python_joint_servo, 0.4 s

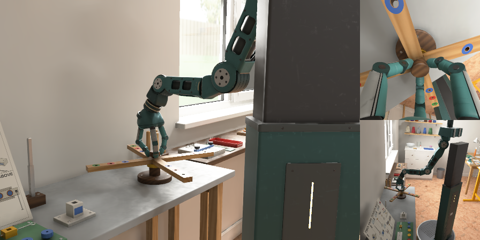R joints -45 18 71 13 -60 155, 378 321 98, -6 -13 -99, -39 -91 14, 31, tips 0 -24 151, 21 12 151, -21 12 152. Torso joints 811. Base. Camera -856 328 412, 98 -8 -16, -8 -100 1
arm.servo_j([-0.789, 0.322, 1.244, 0.228, -1.054, 2.704])
arm.gripper.move(0.031)
arm.move_thumb(0.000, -0.024, 0.151)
arm.move_index(0.021, 0.012, 0.151)
arm.move_middle(-0.021, 0.012, 0.152)
torso.move(0.811)
base.move(0.000, 0.000, 0.000)

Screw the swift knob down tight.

arm.servo_j([-0.811, 0.319, 1.256, 0.095, -1.026, 2.963])
arm.gripper.move(0.016)
arm.move_thumb(0.000, -0.004, 0.142)
arm.move_index(-0.005, -0.003, 0.136)
arm.move_middle(0.006, -0.004, 0.135)
